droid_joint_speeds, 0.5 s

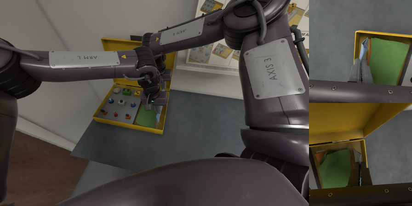R joints 122 13 -137 81 -69 28 -4, 567 -197 157, 2 -24 -97, -47 -86 21, 2. L joints 109 2 -104 92 -65 23 157, 406 -115 157, -10 -19 -98, 45 87 -21, 2. Torso joints 656. Base. Head -15 52. Camera 129 -21 599, 59 -16 -79, -26 -97 0

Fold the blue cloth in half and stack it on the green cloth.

[-0.10, -0.10, 0.01, -0.12, 0.02, 0.00, 0.02, 0.95, -0.04, 0.08, -0.05, 0.03, 0.03, -0.04, -0.06, 0.95, 0.000, 0.000, 0.000, 0.000, 0.00, 0.00]
